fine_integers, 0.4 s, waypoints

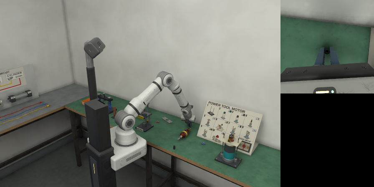R 715 -27 822, 45 17 -88, 39 -92 1, 14. Base. Camera -795 -1213 1899, 59 71 -38, 77 -64 -3
71454,-2697,82229,-29057,-5910,-7463,1405,0,0,0

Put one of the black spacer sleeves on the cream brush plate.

67532,-12516,92392,-29720,-3477,-7633,0,-7,0,0
